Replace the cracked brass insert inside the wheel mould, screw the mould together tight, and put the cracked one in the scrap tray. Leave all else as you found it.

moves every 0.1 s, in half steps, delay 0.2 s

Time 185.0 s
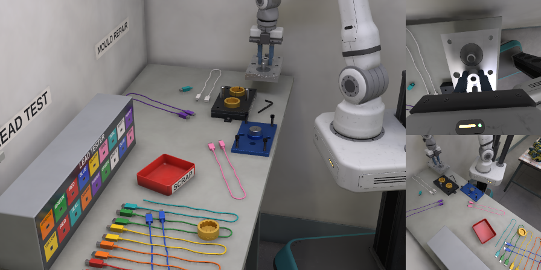C530 R555700731500600500597500477026e598585671

R507540506
R502538500
R500530500
R500520500
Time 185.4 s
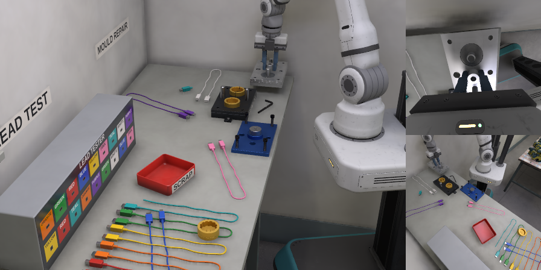C530 R559709736500600500597500477026e596587678

R500510498
R500500498
hold
hold
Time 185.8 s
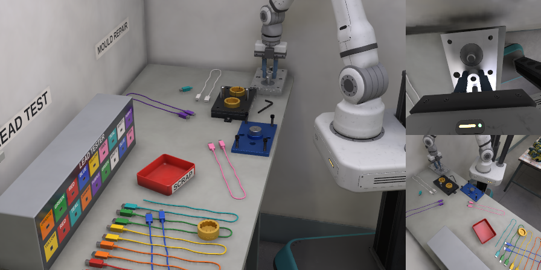C530 R559716736500600500597500477026e593590682

hold
hold
R502500500500500500538
hold
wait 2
